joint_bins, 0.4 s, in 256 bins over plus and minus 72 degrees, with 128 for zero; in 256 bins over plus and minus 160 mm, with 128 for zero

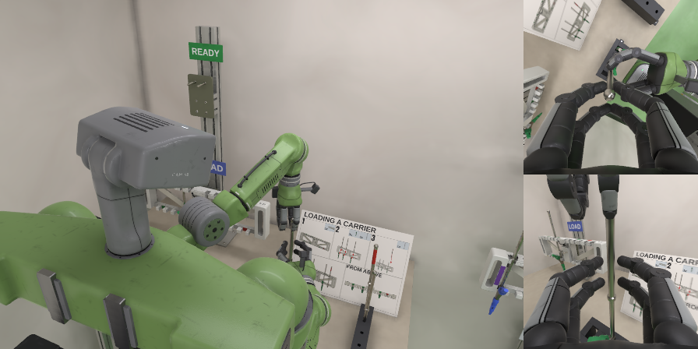R joints 3 -24 36 101 71 -47 50, 597 -88 321, 86 51 0, 51 -86 0, 19, tips 19 -18 147, 18 17 147, -18 18 147, -18 -17 147. L joints -28 59 52 8 75 -165 133, 592 -70 409, 0 0 -100, -87 -50 0, 5, tips 19 9 147, 18 -12 147, -18 -5 145, -18 6 146. Torso joints 817. Base. Camera -293 -333 1056, 83 33 -46, 38 -93 2

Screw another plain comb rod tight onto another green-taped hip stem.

128 128 128 128 128 128 128 38 128 128 128 128 128 128 128 128 128 128 128 128 129 136 112 136 128 128 40 0 128 128 128 128 128 128 128 128 128 128 128 128 128 128 128 128
